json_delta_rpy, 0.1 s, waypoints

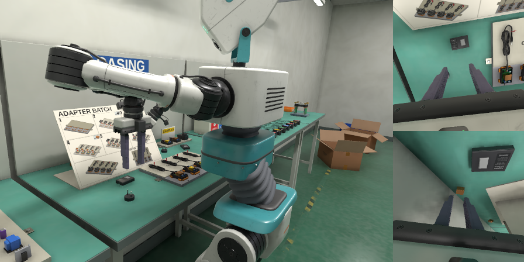R 720 -95 847, 40 52 -76, -80 60 -1, 28. L 337 220 901, 1 0 -100, 0 -100 0, 56. Base. Camera -325 782 1227, 56 -80 -23, -81 -58 5

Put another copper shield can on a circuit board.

{"right": {"position": {"x": 4.6, "y": 4.2, "z": -28.0}, "rotation": {"roll": -0.7, "pitch": 0.9, "yaw": 0.4}, "grip": 0.24}, "left": {"position": {"x": 2.8, "y": -0.6, "z": -0.6}, "rotation": {"roll": -0.1, "pitch": 0.3, "yaw": 0.8}}, "base": {"forward": 0.7, "left": 0.0, "turn_left": 0.0}}
